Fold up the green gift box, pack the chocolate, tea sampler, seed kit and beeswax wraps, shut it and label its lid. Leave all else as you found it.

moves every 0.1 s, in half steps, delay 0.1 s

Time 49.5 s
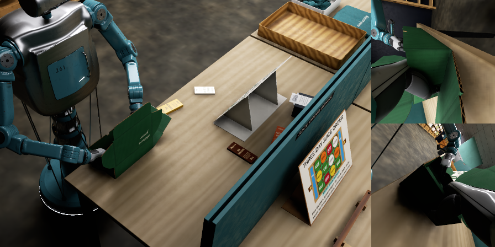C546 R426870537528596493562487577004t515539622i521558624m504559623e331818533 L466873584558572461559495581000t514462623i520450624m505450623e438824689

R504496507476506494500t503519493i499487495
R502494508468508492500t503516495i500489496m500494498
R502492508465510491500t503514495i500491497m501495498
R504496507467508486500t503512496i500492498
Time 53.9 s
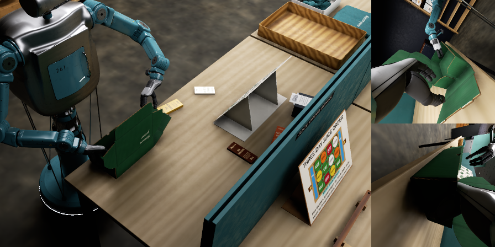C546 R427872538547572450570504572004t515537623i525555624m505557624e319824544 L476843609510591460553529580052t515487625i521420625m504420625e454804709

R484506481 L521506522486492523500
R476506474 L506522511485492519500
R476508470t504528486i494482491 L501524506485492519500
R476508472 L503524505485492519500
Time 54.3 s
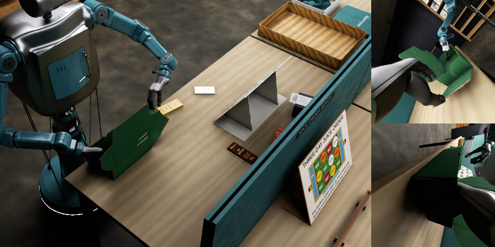C546 R424872534547572450570504572004t515537623i526555624m505557624e315822541 L479845612498587450542546578052t515487625i521420625m504420625e450807709

R476508472 L504526507485492517500
R476508470 L504526507487492517500
R476508470 L502526508487492519500
R481508477i491482491 L501518506488494513500
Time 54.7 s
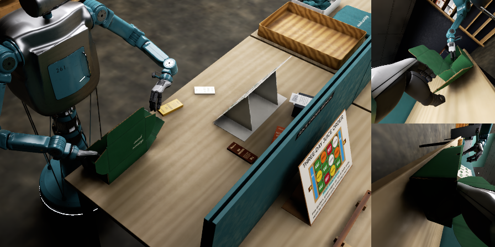C546 R419871528548572450570504572004t516537623i529554624m505556624e312818537 L479851613490580441530559575052t515487625i521420625m504420625e445813707

R489508486 L500510502495498505500
Re501502504
Rt505529486i497482491
hold
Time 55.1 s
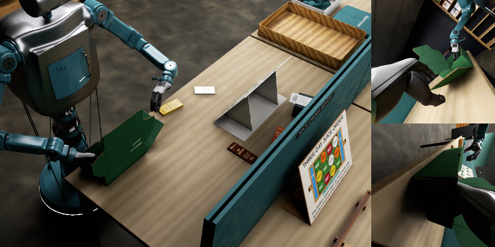C546 R418872527546573450570505571004t514537623i522555624m504556624e311817537 L479852614488578439528562574052t515487625i521420625m504420625e444814706

L500500500
hold
L505528505500498502500
L513572512501494506500
L501582496501494506500
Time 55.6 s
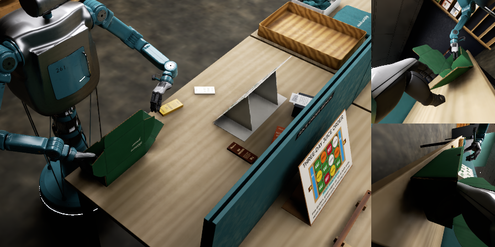C546 R418872527546573450570505571004t515537623i524555624m504556624e311817537 L480856615488578439526562574052t515487625i521420625m504420625e443816703

L479556467
L468514453498504498500
L468476453493510495500
L473458454487518494500
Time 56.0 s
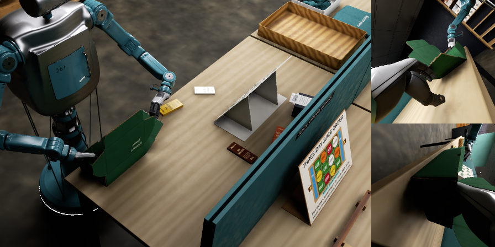C546 R418872527546573450570505571004t515537623i524555624m504556624e311817537 L476865608487577438526563573052t515487625i521420625m504420625e441820697

L474458452483526495500
L471462449483528497500
L469466445488528500500
L466472442492530500500e530496445
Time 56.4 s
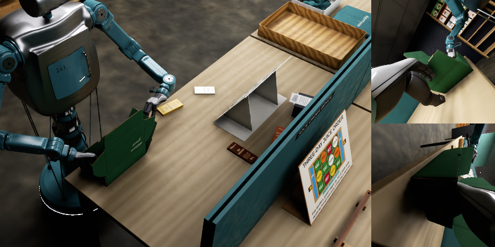C546 R418872527546573450570505571004t515537623i524555624m504556624e311817537 L469855597477570433540570559052t515487625i521420625m504420625e445821688

L463480438495530497500
L459490437499522494500m500499500
Ri496481491 L455502438503510495500
L456510443511502492500
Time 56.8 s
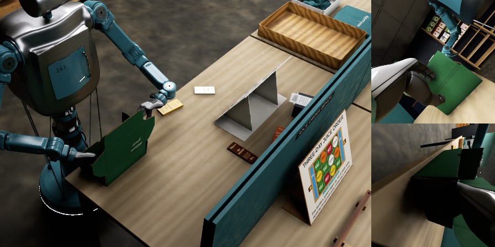C546 R418872527546573450570505571004t515537623i524555624m504556624e311817537 L461852584467569436552570549052t515487625i521420625m504420625e448821677

L460514453518496486500
L466514462525494481500
Ri499482492 L474512473528492478500i500496501
L484510483530492478500
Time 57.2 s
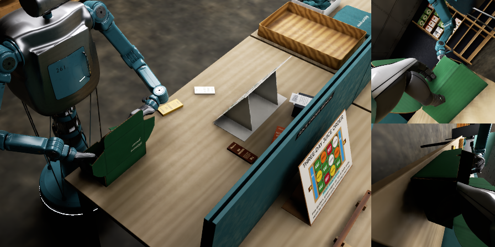C546 R418872527546573450570505571004t514537623i521555624m504556624e311817536 L453855575477581446558556560052t515487625i521421625m504419625e448821675

Ri500483492 L487510486530492478500i500498500
Ri503486494m501493497 L491512487530494476500
L494512489530494478500
L494514491530494478500
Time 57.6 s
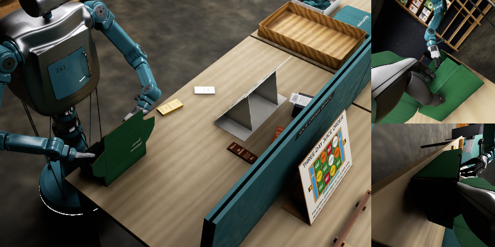C546 R418872527546574450570505572004t514537623i517555624m505556624e311817536 L451857573494594465562531572053t515487625i521419625m504419625e453818673

Rt505529487i502484493m500493497 L494514491530494478500i501500500
L498516490530492478500
L498516490530492476500i501501500
Ri500483492 L498518492530492476500i500501500
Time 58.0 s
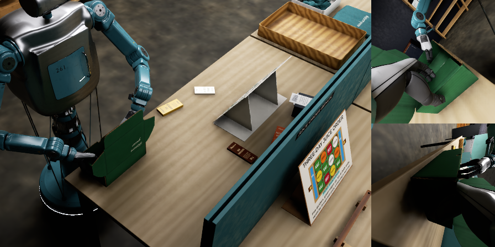C546 R418872527546573450570505571004t515537623i520555624m505557624e311817536 L451861572512598487561503579053t515487625i522418625m504419625e455816665

L499522494530494478500
L501520496523496483500
L502510498511498492500i500501500
hold
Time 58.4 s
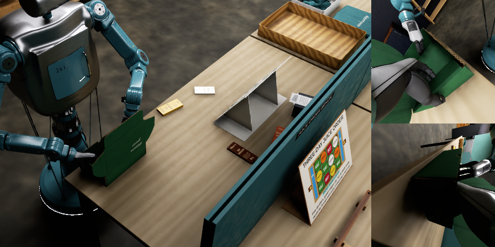C546 R418872527546573450570505572004t514537624i518555624m505557624e311817536 L451864572526596506556480580053t515487625i522419625m504419625e454815657

Li499501500m500501500
Lm499500500
Rt504529486 L504508497495500497500t500495500i499500500m499500500
L505516495484500493500m500499500
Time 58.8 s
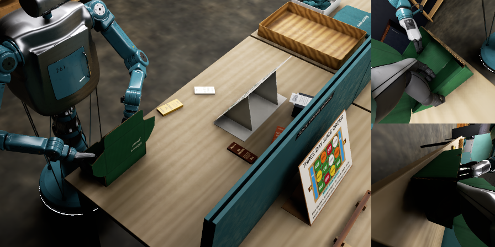C546 R418872527546573450570505572004t514537623i518555624m505557624e311817536 L451865571527596505556481581052t515486625i521419625m504419625e454816658

L509520492482502493500t500495500m501500500
L513518491487502498500t501493499i500505500m501503500
L513514493493502504500t501493499i500506500
L507510496495502505500t501492499i500507500m500503500
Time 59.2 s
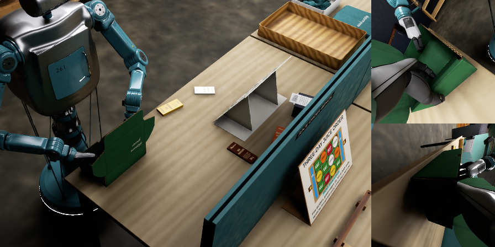C546 R418872527546573450570505572004t514537623i518555624m505556624e311817536 L453868570528596495557488581048t515484624i521421625m504421625e453817661

Rt503528487 L504510499t500490498i500507499m500503499
L502510502498500500500t500489498i500507499m500504499
L503510504498500500500t500488498i500507499
L502510502t501488498i500507499m500503500
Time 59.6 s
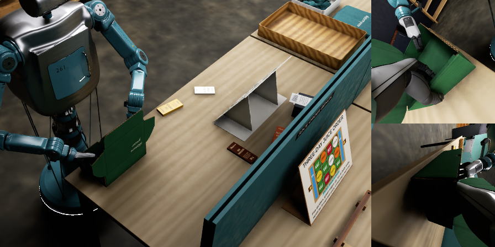C546 R418872527546573450570505571004t514537623i518555624m505556624e311817536 L454869570527596493557490581040t514480623i521425625m504425624e453817662

L502510502t502488498i500508499m500503500
L502508502t502487498i500508499m500504500
L503506504t502486498i500508499m500504500
L503502504t502486498i499508499m500504500
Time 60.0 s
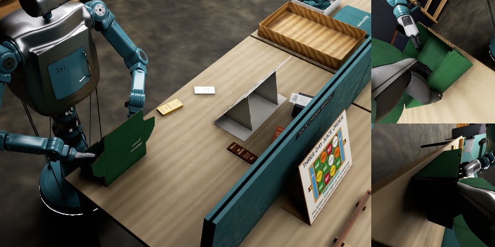C546 R418872527546573450570505571004t514537623i518555624m505556624e311817536 L455871571527596493557489581029t515474623i521430624m505429624e453817663

L500500502498502502500t502486497i499509498m500504499
L500500502495502505500t502486497i499511498m500505499
L503500504491502506500t502485496i500512497m500505499
L504500507489504508500t502483496i500513497m500505499
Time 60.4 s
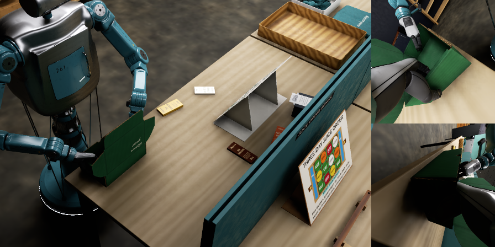C546 R418872527546573450570505571004t514537623i518555624m505556624e311817536 L455871572525596490558494581024t515471623i521432625m505432624e454817665

Rt502528487 L504500507490504510500t502482495i500513497m500506499
L505500507488504511500t502482495i500515496
L505500507484506511500t502482494i499517495m500508497
L505500507482506512500t502481494i499518494m500510497
